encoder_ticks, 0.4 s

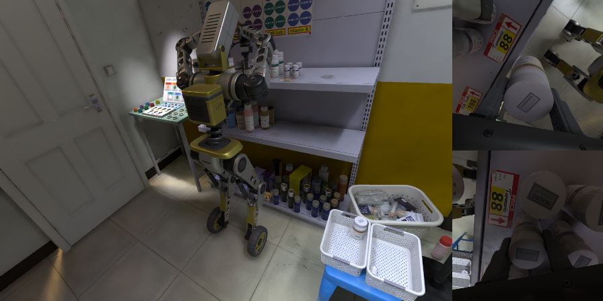R joints 117 -12 -94 45 116 -102 -59, 469 86 1149, 0 0 -100, 89 46 0, 42. L joints 129 37 -87 104 -53 107 4, 338 132 1199, 0 1 -100, -93 -36 0, 56. Torso joints 405. Base. Camera -761 -705 1448, 63 57 -53, 59 -80 -15
3384,1915,975,2557,3368,890,1372,42,3511,2474,1057,3231,1447,3265,2096,56,405,0,0,2048

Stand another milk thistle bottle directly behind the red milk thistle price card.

3386,1916,978,2556,3368,886,1375,57,3514,2473,1054,3230,1449,3265,2112,46,405,0,0,2048
